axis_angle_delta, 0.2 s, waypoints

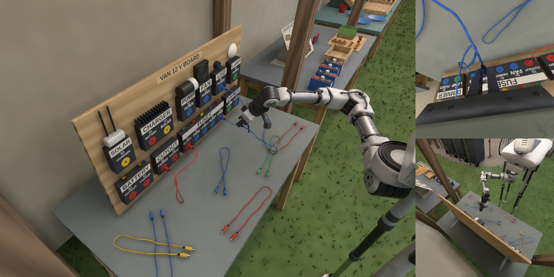R 810 -69 199, 52 -3 -86, 4 100 -1, 12. Base. Camera 383 733 946, 45 -58 -68, -80 -60 -1

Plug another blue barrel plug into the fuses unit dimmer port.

position: 2.9 2.5 -4.9; rotation: 0.11 0.49 0.87 1.4; gripper: 0.0
base: 0.0 0.0 0.0
